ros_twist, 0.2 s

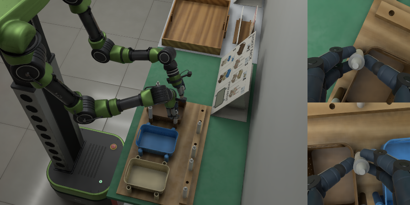R 597 28 995, 31 -4 -95, 1 -100 5, 7, tips 0 -12 143, 12 11 146, -12 14 146. L 595 179 995, 29 18 -94, 35 -93 -7, 8, tips 0 13 143, 12 -12 147, -12 -11 146. Base. Camera 762 -953 2483, -16 56 -81, 97 26 -1

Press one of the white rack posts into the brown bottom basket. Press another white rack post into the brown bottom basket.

right_twist: {linear: {x: -0.001, y: 0.000, z: -0.044}, angular: {x: 0.00, y: 0.00, z: 0.00}}
right_gripper: {position: 0.000}
right_thumb: {thumb_x: 0.000, thumb_y: 0.000, thumb_z: 0.000}
right_index: {index_x: 0.000, index_y: 0.000, index_z: 0.000}
right_middle: {middle_x: 0.000, middle_y: 0.000, middle_z: 0.000}
left_twist: {linear: {x: -0.001, y: 0.000, z: -0.042}, angular: {x: 0.00, y: 0.00, z: 0.00}}
left_gripper: {position: 0.000}
left_thumb: {thumb_x: 0.000, thumb_y: 0.000, thumb_z: 0.000}
left_index: {index_x: 0.000, index_y: 0.000, index_z: 0.000}
left_middle: {middle_x: 0.000, middle_y: 0.000, middle_z: 0.000}
cmd_vel: {linear: {x: 0.000, y: 0.000}, angular: {z: 0.00}}
